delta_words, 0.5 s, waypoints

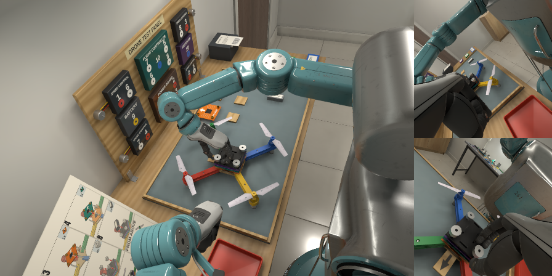R -46 676 515, 0 100 1, 93 0 -36, 30, tips 15 25 124, 24 69 126, 6 70 125. L -56 595 238, 0 100 0, -40 0 -92, 0, tips 21 -44 80, 17 -47 124, 6 -43 74. Base. Camera 778, -8 75 66, 99 11 0

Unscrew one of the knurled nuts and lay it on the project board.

R right 2 up 1 away 1 cw 64 tipleft 1 open 1t500499500i500500500m500500500 L right 0 tipaway 0t501500499i499499501m500500500
